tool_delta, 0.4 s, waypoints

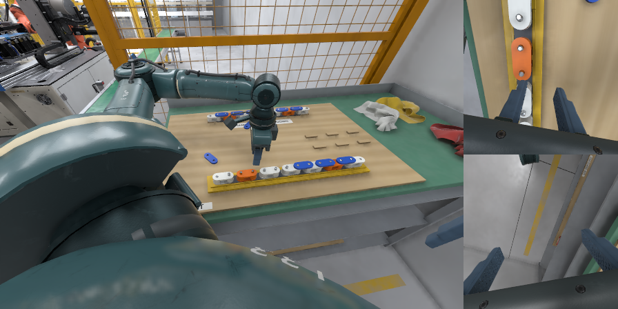R 366 282 49, 0 100 0, -64 0 77, 110. L 76 364 370, -1 100 1, 5 -1 100, 38. Base. Head 50 44. Camera 460, 0 70 72, 100 0 0

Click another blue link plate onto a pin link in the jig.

R500500500 L595537503500499554500 B500500500
